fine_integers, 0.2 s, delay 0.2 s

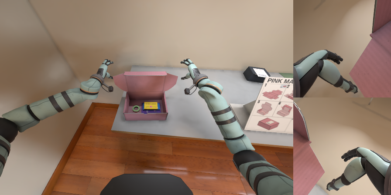R 645 -203 234, 76 28 -59, 60 6 80, 75, tips 13 -5 104, 17 83 105, 4 83 106. L 674 205 215, 77 -23 -60, -61 -1 -79, 75, tips 13 5 105, 18 -83 106, 3 -84 105. Base. Head 0 41. Camera 146 0 579, 66 0 -76, 0 -100 0
64487,-20258,23439,15489,19026,10749,7511,1297,-456,10439,1735,8309,10515,376,8321,10553,67439,20503,21536,-16432,18227,-10547,7546,1267,455,10461,1750,-8349,10557,312,-8353,10543,0,0,0,-8,7209

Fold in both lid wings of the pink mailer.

67930,-19491,21448,16183,18521,10612,7542,1302,-527,10511,1730,8314,10512,340,8269,10543,67484,20582,21482,-16431,18226,-10566,7513,1274,486,10462,1745,-8346,10558,316,-8368,10542,0,6,4,8,7204
